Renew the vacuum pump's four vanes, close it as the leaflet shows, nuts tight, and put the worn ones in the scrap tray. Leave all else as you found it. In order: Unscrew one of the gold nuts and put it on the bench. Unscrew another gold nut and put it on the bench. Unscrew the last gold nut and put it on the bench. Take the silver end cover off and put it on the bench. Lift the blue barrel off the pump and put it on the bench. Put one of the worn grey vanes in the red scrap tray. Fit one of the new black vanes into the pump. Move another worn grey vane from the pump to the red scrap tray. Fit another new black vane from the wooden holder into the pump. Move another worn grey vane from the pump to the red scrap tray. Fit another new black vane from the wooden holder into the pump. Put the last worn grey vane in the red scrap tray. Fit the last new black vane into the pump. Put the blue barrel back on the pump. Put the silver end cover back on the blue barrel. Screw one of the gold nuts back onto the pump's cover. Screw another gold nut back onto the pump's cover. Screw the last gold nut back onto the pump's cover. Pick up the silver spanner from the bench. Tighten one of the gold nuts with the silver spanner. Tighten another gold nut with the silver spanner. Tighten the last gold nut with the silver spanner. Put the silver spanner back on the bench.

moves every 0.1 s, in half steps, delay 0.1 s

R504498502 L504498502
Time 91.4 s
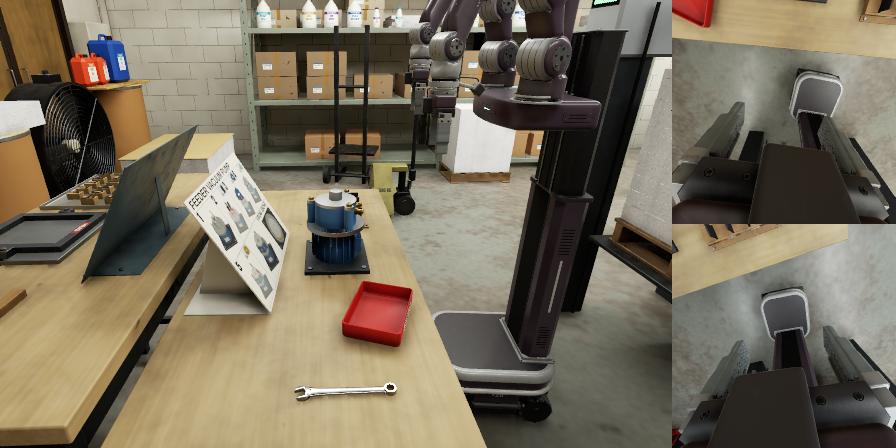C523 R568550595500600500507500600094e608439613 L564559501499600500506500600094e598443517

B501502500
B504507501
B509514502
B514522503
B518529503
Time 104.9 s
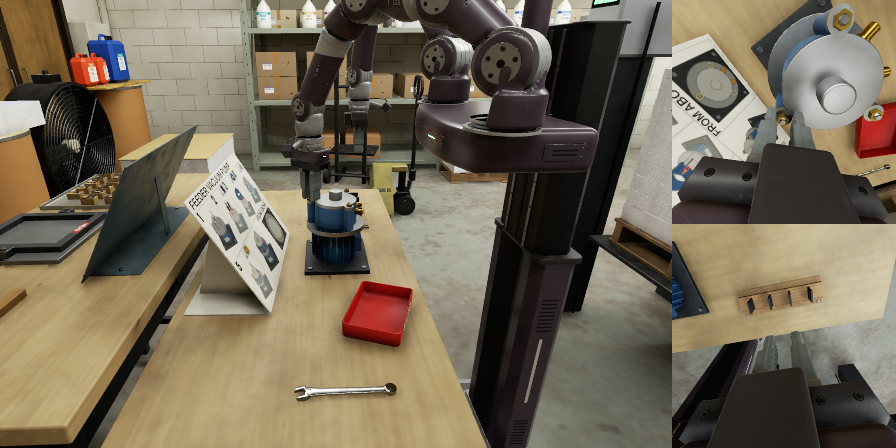C523 R519579578500600500497500600020e534454562 L483590499500600500567500426020e517478473

L504500497500606500500
L504498497500598500500
L504498497500560500500
hold
L501498498
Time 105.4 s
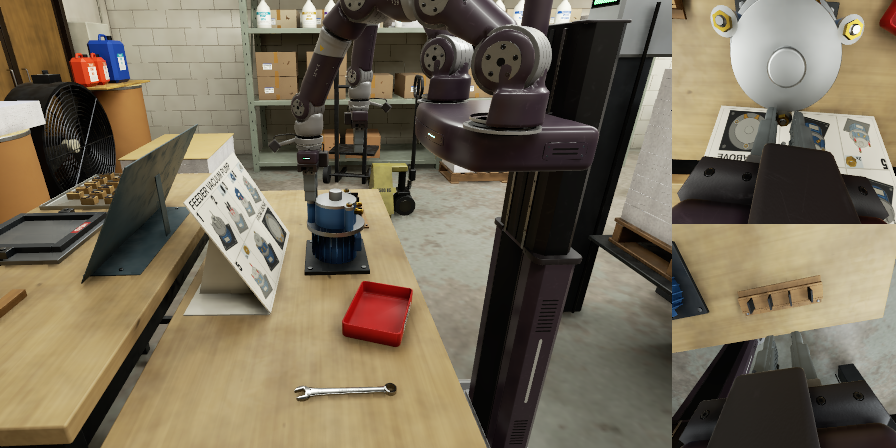C523 R519579578500600500497500600020e534454562 L483591499500600499488499401020e517478473

L501498498500500500480
hold
hold
hold
hold
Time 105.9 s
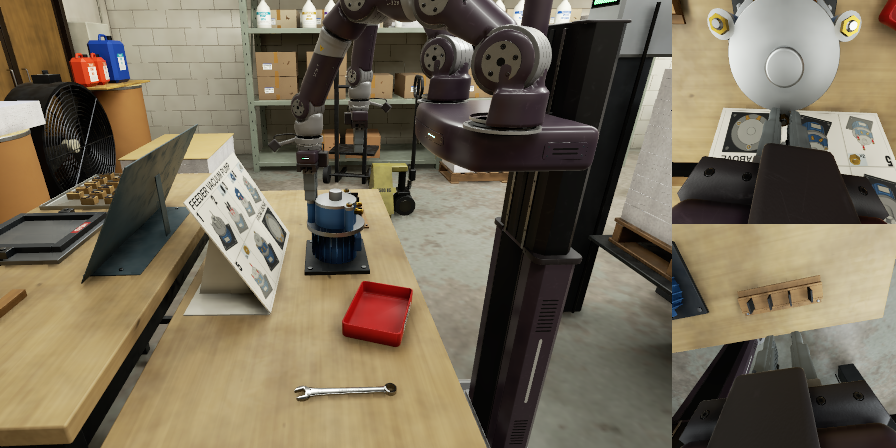C523 R519579578500600500497500600020e534454562 L483591499500600499487499401012e517478473

hold
L502498496500454500500
L502498496500410500500
L502498496499396502500
L502498496499394502500
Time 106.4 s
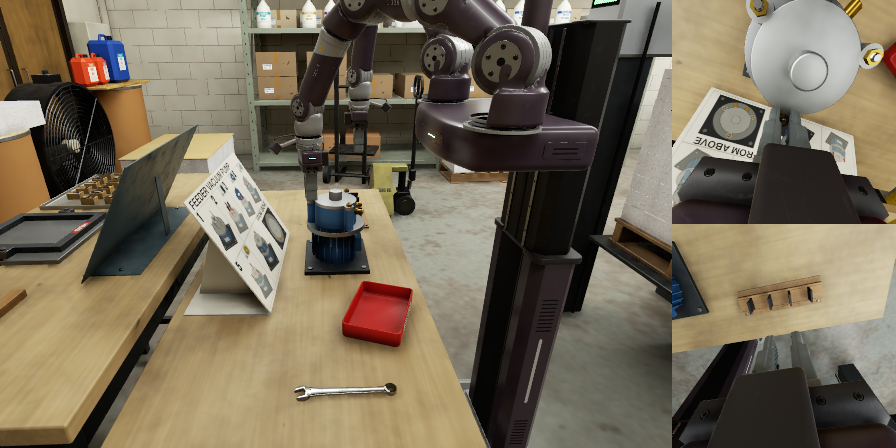C523 R519579578500600500497500600020e534454562 L483591499500600500539500408012e517478473

L502498496499394502500
L502498496499396502500
L502498496499396502500
L502498496500396500500
L502498496500396500500
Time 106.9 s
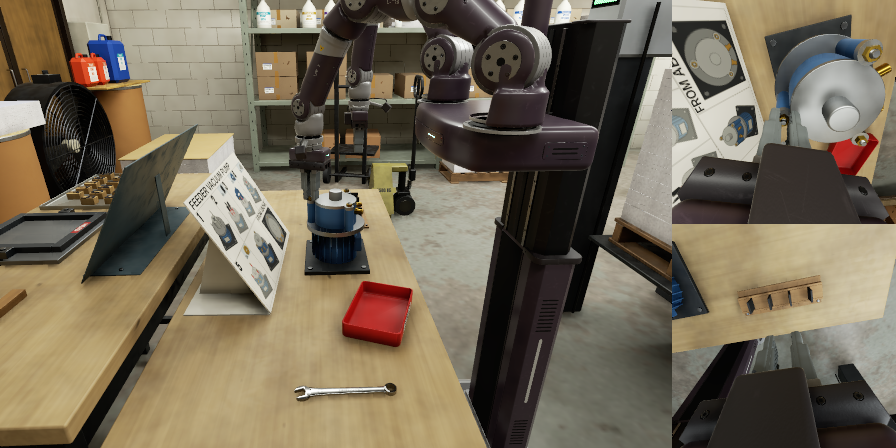C523 R519579578500600500497500600020e534454562 L483591499500600500599500484012e517478473

L502498496499394502500
L502498496499394502500
L502498496500396500500
L502498496500396500500
L502498496499396502500
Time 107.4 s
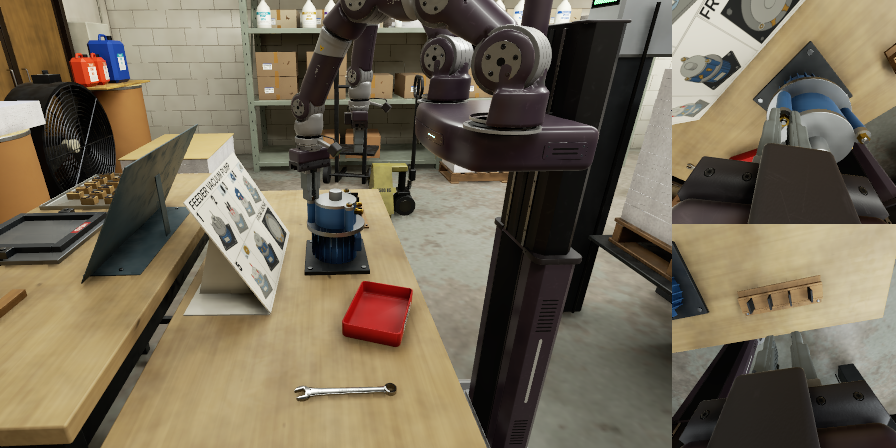C523 R519579578500600500497500600020e534454562 L483590499500600500573500568012e517478473

L502498496499396502500
L502498496500394500500
L504498497500394500500
L504498497500396500500
L504498497499396502500
